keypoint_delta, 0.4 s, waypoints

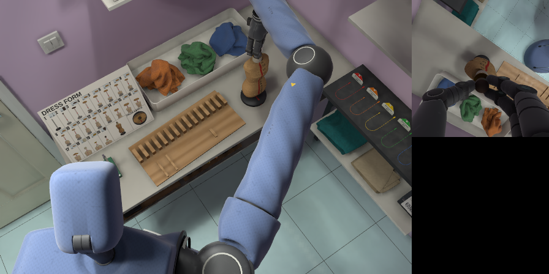R 140 1317 1066, 1 100 1, -46 1 -89, 18, tips 0 -20 175, 15 21 176, -15 19 176. Base. Camera 1668, -5 89 45, 100 5 0

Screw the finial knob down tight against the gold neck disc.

R501507498504500469494500523t500517494i500486495m500490497 B500500500
